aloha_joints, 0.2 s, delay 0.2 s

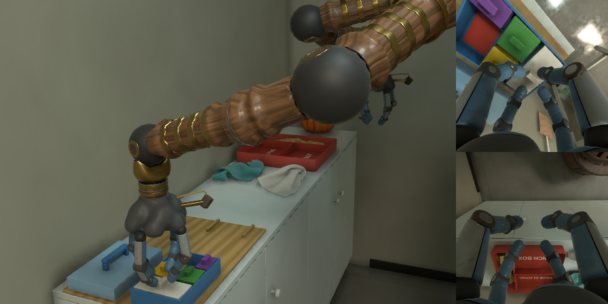R joints -17 78 112 128 114 81 19, 372 -529 947, 0 0 -100, 70 71 0, 51, tips 0 -35 179, 35 0 179, 0 35 179, -35 0 179. L joints 74 72 -109 87 72 -71 18, 617 550 843, 0 0 -100, -100 1 0, 33, tips 0 26 179, 29 0 179, 0 -26 179, -29 0 179. Torso joints 443. Base. Camera 59 1326 1391, 43 -86 -29, -90 -44 -4
[1.297, 1.262, -1.896, 1.523, 1.260, -1.239, 0.314, 0.17, 0.000, 0.026, 0.179, 0.029, 0.000, 0.179, 0.000, -0.026, 0.179, -0.029, 0.000, 0.179, -0.301, 1.365, 1.958, 2.241, 1.982, 1.409, 0.337, 0.26, 0.000, -0.035, 0.179, 0.035, 0.000, 0.179, 0.000, 0.035, 0.179, -0.035, 0.000, 0.179, 0.443, 0.000, 0.000, 0.000]

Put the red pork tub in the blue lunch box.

[1.260, 1.289, -1.873, 1.576, 1.262, -1.273, 0.321, 0.16, 0.000, 0.026, 0.180, 0.026, 0.000, 0.178, 0.000, -0.026, 0.179, -0.026, 0.000, 0.179, -0.301, 1.364, 1.959, 2.239, 1.982, 1.408, 0.339, 0.26, 0.000, -0.035, 0.179, 0.035, 0.000, 0.179, 0.000, 0.036, 0.179, -0.035, 0.000, 0.179, 0.444, 0.000, 0.000, 0.000]
